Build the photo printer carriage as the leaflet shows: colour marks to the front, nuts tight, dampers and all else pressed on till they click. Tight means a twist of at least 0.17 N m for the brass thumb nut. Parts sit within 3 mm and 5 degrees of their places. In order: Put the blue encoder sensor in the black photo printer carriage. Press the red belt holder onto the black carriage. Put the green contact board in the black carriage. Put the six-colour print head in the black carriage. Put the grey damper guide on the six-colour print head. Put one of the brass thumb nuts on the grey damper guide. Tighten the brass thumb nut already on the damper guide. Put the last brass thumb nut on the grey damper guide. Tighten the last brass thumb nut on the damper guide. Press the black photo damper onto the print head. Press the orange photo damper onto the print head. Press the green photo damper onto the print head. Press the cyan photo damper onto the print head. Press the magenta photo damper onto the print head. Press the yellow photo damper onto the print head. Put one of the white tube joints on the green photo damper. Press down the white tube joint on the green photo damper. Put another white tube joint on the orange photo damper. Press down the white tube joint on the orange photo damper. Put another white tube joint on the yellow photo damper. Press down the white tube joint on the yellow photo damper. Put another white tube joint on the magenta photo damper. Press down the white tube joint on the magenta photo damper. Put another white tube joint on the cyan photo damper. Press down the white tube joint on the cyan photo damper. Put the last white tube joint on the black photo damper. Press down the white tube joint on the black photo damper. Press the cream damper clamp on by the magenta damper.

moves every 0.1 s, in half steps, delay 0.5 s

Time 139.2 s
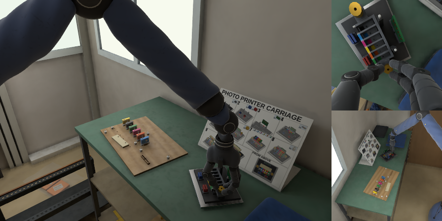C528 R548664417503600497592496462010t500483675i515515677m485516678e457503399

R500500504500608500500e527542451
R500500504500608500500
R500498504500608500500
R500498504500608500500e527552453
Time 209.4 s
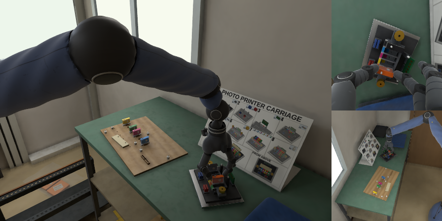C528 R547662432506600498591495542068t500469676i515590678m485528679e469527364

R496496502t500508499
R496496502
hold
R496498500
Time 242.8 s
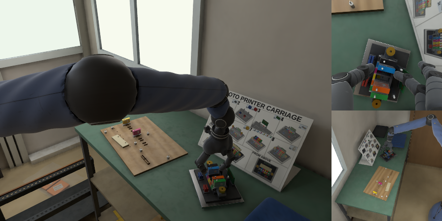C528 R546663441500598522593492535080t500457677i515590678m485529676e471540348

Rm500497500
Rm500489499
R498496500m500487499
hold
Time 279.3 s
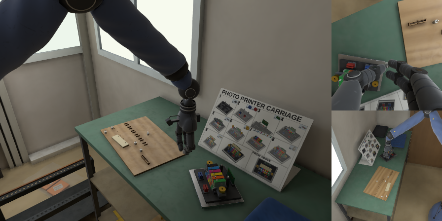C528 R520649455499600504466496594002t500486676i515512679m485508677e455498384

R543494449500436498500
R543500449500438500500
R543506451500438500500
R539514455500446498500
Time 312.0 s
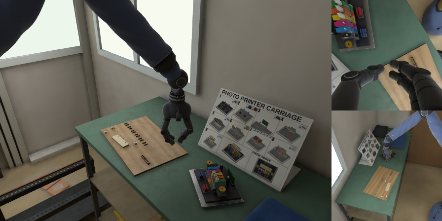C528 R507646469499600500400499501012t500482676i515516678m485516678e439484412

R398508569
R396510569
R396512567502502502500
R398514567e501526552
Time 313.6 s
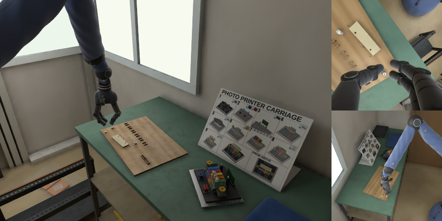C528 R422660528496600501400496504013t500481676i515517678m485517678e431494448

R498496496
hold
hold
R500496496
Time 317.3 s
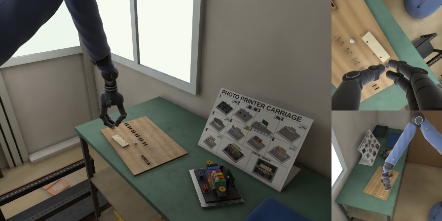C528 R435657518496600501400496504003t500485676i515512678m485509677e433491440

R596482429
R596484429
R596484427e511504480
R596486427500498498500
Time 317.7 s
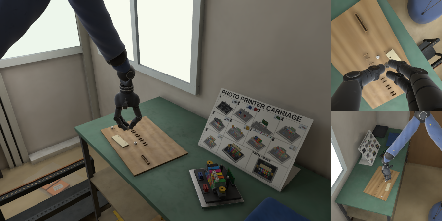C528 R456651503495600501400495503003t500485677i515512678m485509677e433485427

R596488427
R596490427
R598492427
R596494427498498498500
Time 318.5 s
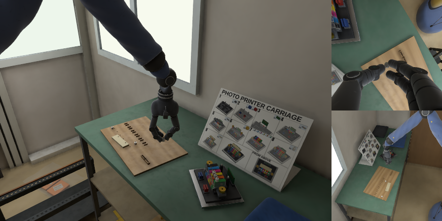C528 R499646472494600501400494501003t500485677i515512678m485509677e438483412

R584504436
R572506444
R559512454
R549518463
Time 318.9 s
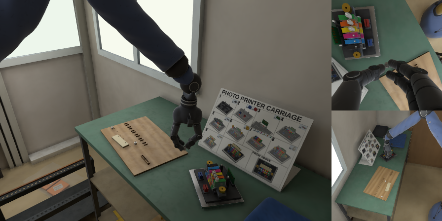C528 R520646456494600501400494500003t500485677i515512678m485509677e443487408

R529526479
R510528492
R500518498
R496504500
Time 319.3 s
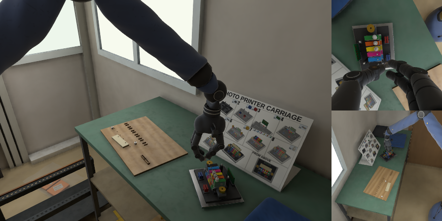C528 R538648443494600501400494499003t500485677i515512678m485509677e450495405

hold
hold
hold
hold
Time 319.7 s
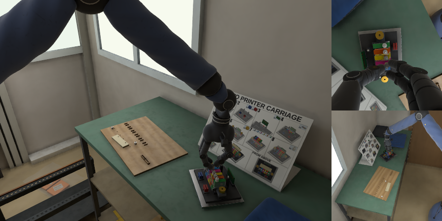C528 R544654438494600501400494499003t500485677i515512678m485509677e455501404

R498498502
R496498504
hold
R498496500
hold
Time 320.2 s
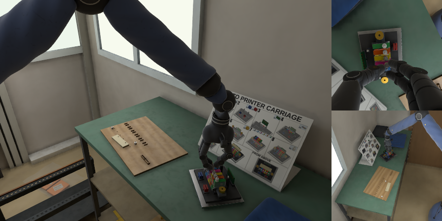C528 R544654438494600500400494500003t500485677i515512678m485509677e455501404

hold
R498500500502498496500
R498504500e506510510
R498504500
R498506500500500498500
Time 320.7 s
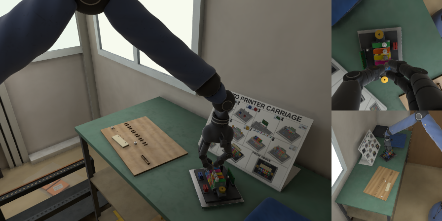C528 R544654439495600500400495500003t500485677i515512678m485509677e455501404

R498506500
R496504500
R496504500
R498504500
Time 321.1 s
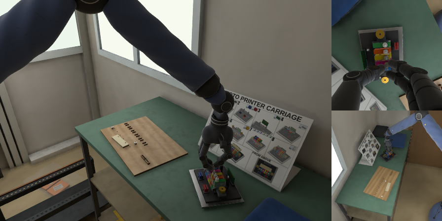C528 R544655439496600501400496499003t500485677i515512678m485509677e455501404

R498504500
Rt500503499m500499500
hold
Rt500504499i500495499
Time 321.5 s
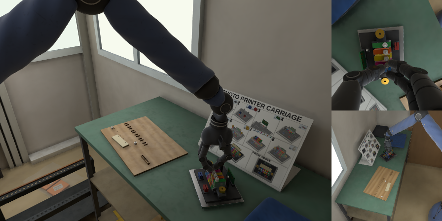C528 R544657439497600501400497499003t500485676i515512678m485509677e455501405

Rt500503499i500496499
R498498500t500501500i500499500
R498496500t500499500i500501500m500501500
Rt500497500i500502500m500503500
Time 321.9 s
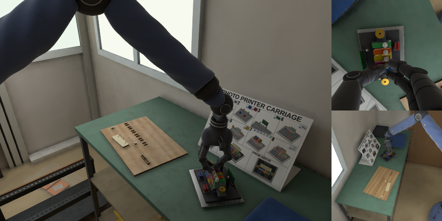C528 R544657439497600501400497499003t500485676i515512678m485509677e455502405

R496492500t500496500i500503499m500505500
R498486500t500495500i500504499m500505500
R498478500t500488500i500512500m500514501
R498472500t500481500i500519500m500522501
R498472500t500485500i500517500m500520501
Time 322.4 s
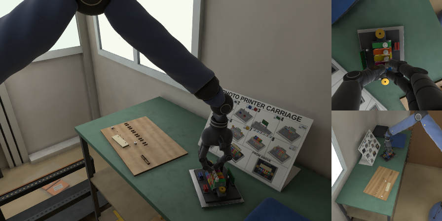C528 R544657439497600501400497499004t500485676i515514679m485508677e455502405

R498482500
hold
hold
hold
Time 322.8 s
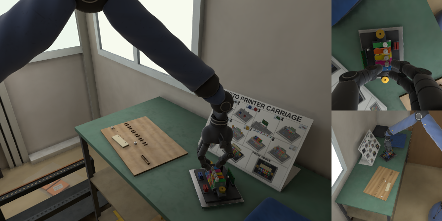C528 R544654439497600501400497499023t500475676i515522678m485519677e454500405

hold
hold
R496494498
hold
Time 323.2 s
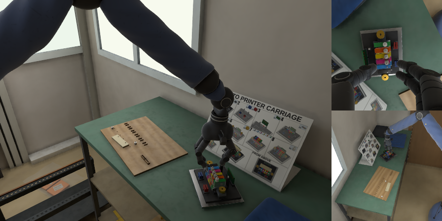C528 R544652439497600501400497499049t500464676i515535678m485535678e453499404

R498496498
hold
hold
hold
R514494504500500498500
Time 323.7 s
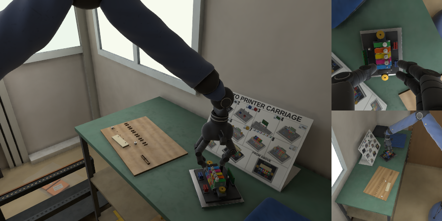C528 R544652439497600501400497499050t500463676i515536678m485535678e453498404

R532494507498500496500
R538496509
R536496509498500496500
R522498507
R504504502
R496508500
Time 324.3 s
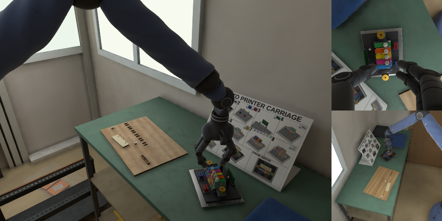C528 R545651439498600501400498499050t500463676i515536678m485535678e453499405

R494508498
R494510500
R496512500
R496508500
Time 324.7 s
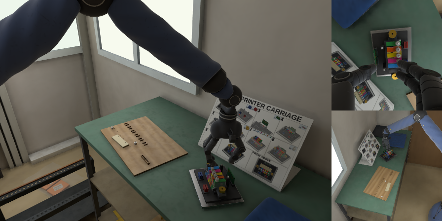C528 R553651441499600500400499499050t500463676i515536678m485535678e455503408

Ri500502501
Ri500503501
Ri500504501
R498498500i500505501
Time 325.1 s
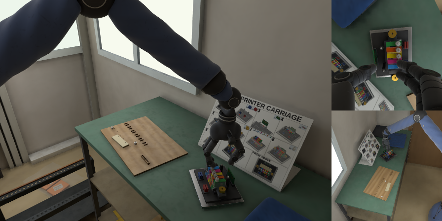C528 R552653441500600500400500499049t500463676i515534677m485535678e456504408

R498490500i500505502
R494482500i500506502
R476478495502500502500
R462480491502500504500
R472486493502500504500i500501500
Ri500498499
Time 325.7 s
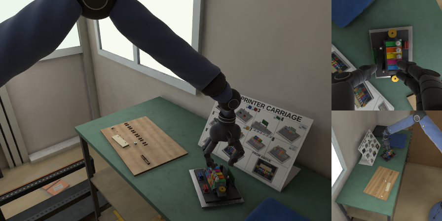C528 R552654441499600500400499499048t500463676i515533677m485535678e456504408

Ri500497499
hold
hold
hold
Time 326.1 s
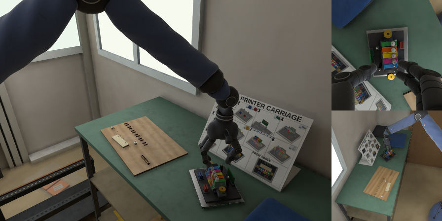C528 R548651440498600501400498499051t500463676i515538679m485535678e454500406

R514496504498500496500
R530500511498500494500
R524506509
R508508502
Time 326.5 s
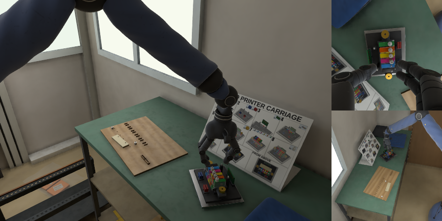C528 R547651440497600501400497499050t500463676i515536678m485535678e454500405

R500504498
R500498498
R500498498
R500500498
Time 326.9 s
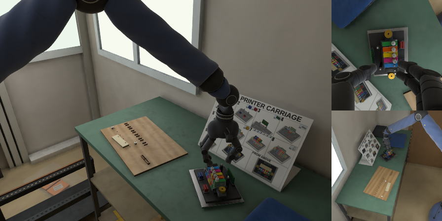C528 R551651441499600500400499499050t500463676i515536678m485535678e455502407

R498504500
R496506500
R494512500
R494516500i500502501
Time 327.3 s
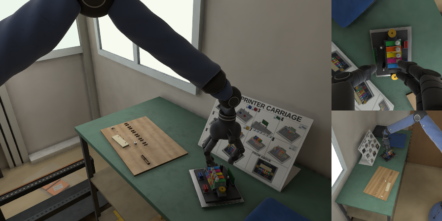C528 R552652441499600500400499499050t500463676i515535678m485535678e456503407

Ri500503501
R498510500i500504502
hold
Ri500505503
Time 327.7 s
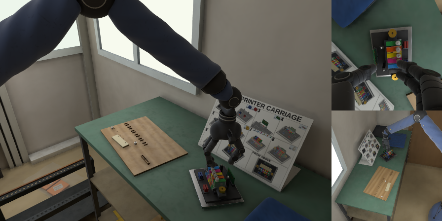C528 R552653441499600500400499499049t500463676i515534677m485535678e456504407

R496508500
R496500500
R494492498i500505503
R478486493502500500500i500505503
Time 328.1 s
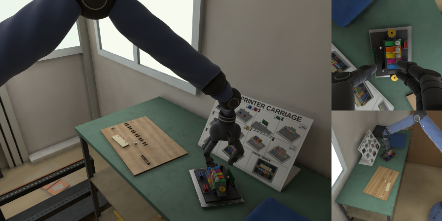C528 R552654441499600500400499499049t500463676i515534676m485535678e457505408

R462480491502500502500
R470482493502500502500i500499499
Ri500497498
Ri500497498
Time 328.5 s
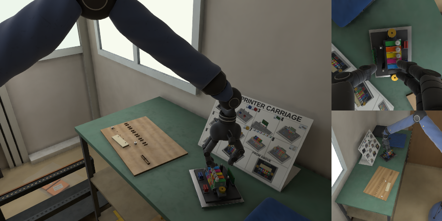C528 R552653441499600500400499499049t500463676i515534677m485535678e457505408

hold
R498498500
hold
R488488504t500508500i500492500m500491500
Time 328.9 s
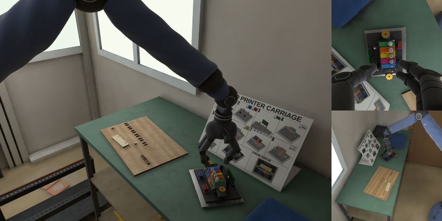C528 R547651440498600501400498499051t500463676i515539680m485535678e454500405

R476480515500498500500t500512500i500488500m500488500
R461476531500494500500t500512500i500488500m500488500
R445478544500488500500t500511500i500488500m500489500
R428482554498484500500t500505499i500496499m500496499
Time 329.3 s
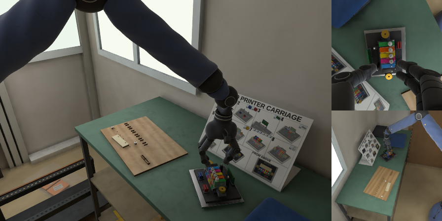C528 R547651440497600501400497499050t500463676i515536678m485535678e454500405

R416488564500482502500t500502500i500498500m500497500
R410490571500480502500t500504499i500497499m500496499
R406492573500480502500t500512496i500491497m500490497
R406496575500480502500t500501500i500499500m500499500e471486547
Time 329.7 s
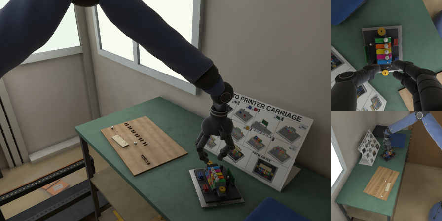C528 R543648443497600501400497496029t500474677i515525678m485525678e451496406

R406498575500478502500t500506498i500495499m500495499
R406500573500478502500t500495503i500502502m500504502
R406500573502478502500t500496502
R404500573502478502500
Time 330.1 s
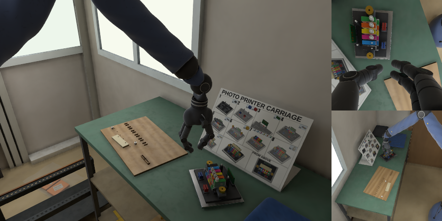C528 R526645457497600500402497483017t500480676i515520678m485519678e443489412

R406502573500480500500
R406504571500480500500i500501500e477504551
R406506571502478502500e479506551
R408506571502478502500
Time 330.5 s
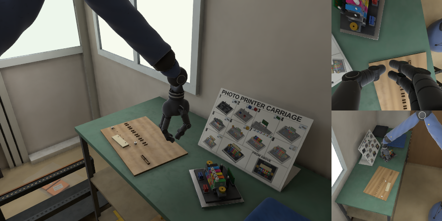C528 R505645474497600499406497467006t500486675i515515677m485514677e435484422

R406508573500480502500
R408510573500480502500
R408512571502478502500e480518555
R408512569502478502500
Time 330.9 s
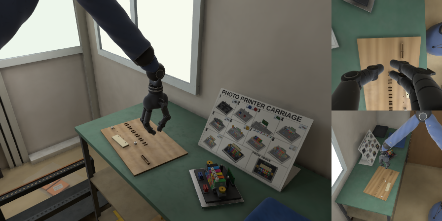C528 R485647491498600498412497452013t500482677i515517678m485517678e428481430

R406514569500480500500
R408518569500480500500e499534548
R412522569502478502500e511540542
R418524564502480502500e501540550
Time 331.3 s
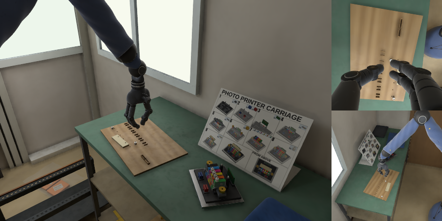C528 R464649508497600497421496439014t500481677i515517678m485518678e422481441

R426524556502482500500e486536558
R437528548502486500500e486536556
R451532537502488502500e491538550
R465536523500492502500e499540542
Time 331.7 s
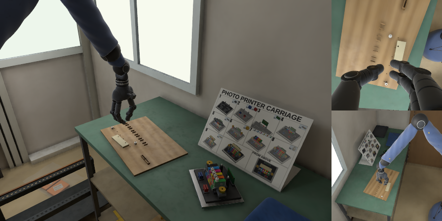C528 R444653524498600496432496427014t500481677i515517678m485518678e416484452

R484534510e507538532
R494524502502498500500
R498510498
hold
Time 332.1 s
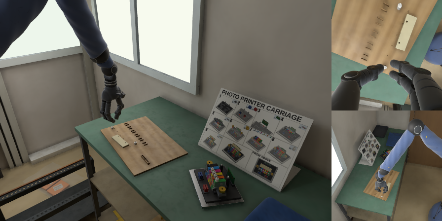C528 R428659537498600496443496418014t500481677i515517678m485518678e413490462

hold
hold
hold
hold
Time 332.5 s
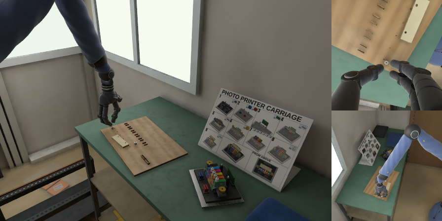C528 R423667541498600496446495416014t500481677i515517678m485518678e413495469

R500496496
hold
R500496496
hold
hold
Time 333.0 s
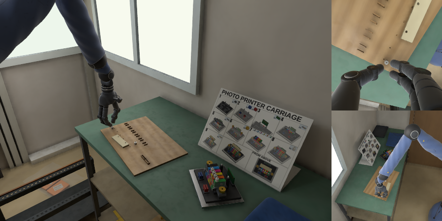C528 R423668541498600496446496416014t500481677i515517678m485518678e413496469

R498510498
R498524498500502500500
R500526498
R500518498
R498508496
